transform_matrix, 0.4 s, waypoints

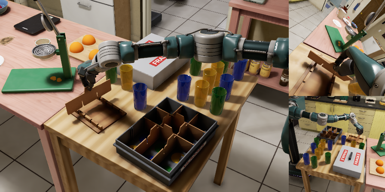R 782 16 107, 8 -2 -100, 98 -20 9, 0, tips 14 40 123, 17 52 125, 6 52 124, -10 40 62, -21 38 55. Camera 130 726 832, 39 -67 -63, -87 -50 0
matrix: 0.204 0.975 0.085 0.782 0.979 -0.203 -0.018 0.016 -0.001 0.087 -0.996 0.107; gripper: 0.000; thumb: 0.014 0.040 0.123; index: 0.017 0.052 0.125; middle: 0.006 0.052 0.124; ring: -0.010 0.040 0.062; little: -0.021 0.038 0.055

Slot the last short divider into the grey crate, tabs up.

matrix: 0.002 0.996 0.085 0.740 1.000 0.000 -0.015 0.026 -0.015 0.085 -0.996 0.152; thumb: 0.019 0.069 0.108; index: 0.020 0.036 0.118; middle: 0.005 0.040 0.117; little: -0.020 0.038 0.054
